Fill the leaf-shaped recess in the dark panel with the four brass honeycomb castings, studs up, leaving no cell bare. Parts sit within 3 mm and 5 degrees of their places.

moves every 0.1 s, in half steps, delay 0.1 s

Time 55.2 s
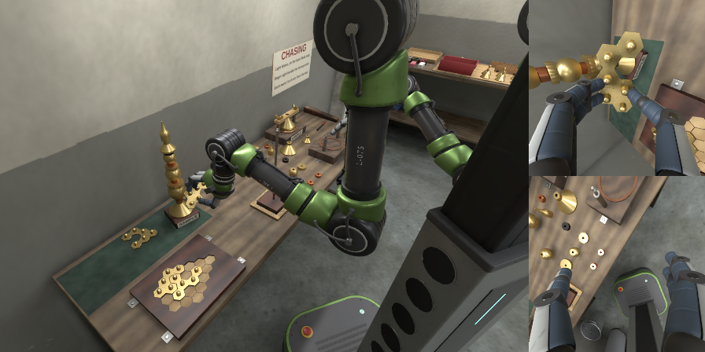C538 R583631482484595528599517500126t500425646i512574647m488574647e640612392 L451643408437568537558573465031t500523646i512475648m488475648e549611352

L497494384553408474500
L505498385552408476500
L510500388550408475500
L510508398547410470500
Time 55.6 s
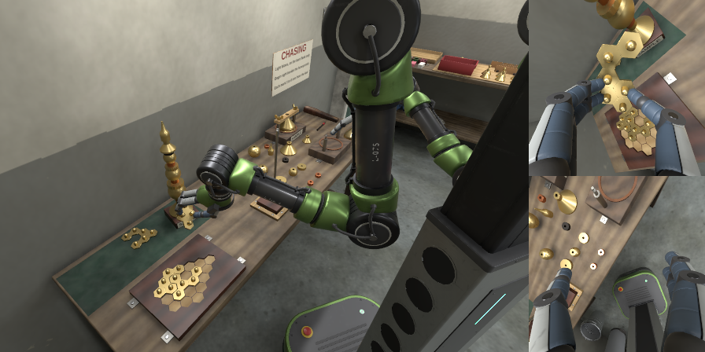C538 R583631482484595528599517500126t500425646i512574647m488574647e640612392 L450642389432569523573565521031t500523646i512475648m488475648e558609356

L508516407545412466500
L504526419541414461500
L503530428539416457500
L503534435534416453500
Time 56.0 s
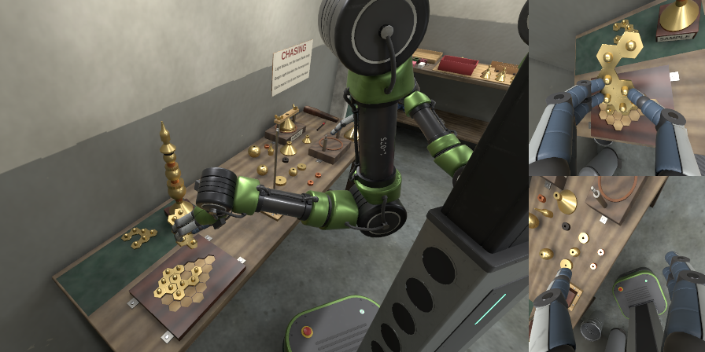C538 R583631482484595528599517500126t500425646i512574647m488574647e640612392 L451645373437577509560541569031t500523646i512475648m488475648e560609363

L504538441531418451500
L503542445526418450500
L502544450524418450500
L501546451521418451500
